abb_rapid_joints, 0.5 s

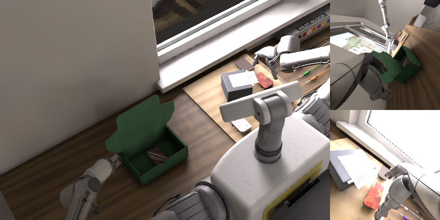R joints 31 85 -66 92 50 -22 50, 590 -608 877, 0 0 -100, 100 -9 0, 104, tips 9 -10 133, 25 112 135, 7 112 136, -11 44 71. L joints 27 71 -46 118 107 -19 -75, 577 230 942, 52 -32 -79, -3 92 -39, 55, tips 13 -15 134, 25 -87 136, 7 -86 135, -11 -44 71. Torso joints 797. Base. Camera -392 584 2383, 55 -36 -75, -62 -78 -8
T_ROB_R: MoveAbsJ [30.7,84.5,-66.2,91.9,49.9,-22.0,50.4], vmax, fine, tool0;
T_ROB_R: g_MoveTo 103.7;
T_ROB_R: Set_thumb [8.8,-9.8,133.1];
T_ROB_R: Set_index [25.3,112.3,134.7];
T_ROB_R: Set_middle [6.9,112.2,135.5];
T_ROB_R: Set_ring [-10.9,43.6,71.3];
T_ROB_L: MoveAbsJ [26.7,71.3,-45.9,118.0,107.4,-19.1,-74.8], vmax, fine, tool0;
T_ROB_L: g_MoveTo 55.0;
T_ROB_L: Set_thumb [12.8,-15.3,133.9];
T_ROB_L: Set_index [25.2,-86.8,135.7];
T_ROB_L: Set_middle [7.1,-86.3,135.0];
T_ROB_L: Set_ring [-11.1,-43.8,70.9];
Set_torso [797.1];
Set_base [0.0,0.0,0.0];

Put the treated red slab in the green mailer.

T_ROB_R: MoveAbsJ [28.9,79.2,-66.2,85.9,47.9,-19.1,48.7], vmax, fine, tool0;
T_ROB_R: Set_thumb [8.4,-9.2,133.0];
T_ROB_R: Set_index [25.2,112.4,134.6];
T_ROB_R: Set_middle [6.9,112.4,135.5];
T_ROB_R: Set_ring [-10.9,43.6,71.4];
T_ROB_L: MoveAbsJ [26.8,71.3,-45.9,118.1,107.4,-19.0,-74.7], vmax, fine, tool0;
T_ROB_L: Set_thumb [12.5,-15.5,133.8];
T_ROB_L: Set_index [25.2,-87.1,135.7];
T_ROB_L: Set_middle [7.1,-87.2,134.9];
T_ROB_L: Set_ring [-11.1,-43.8,71.0];
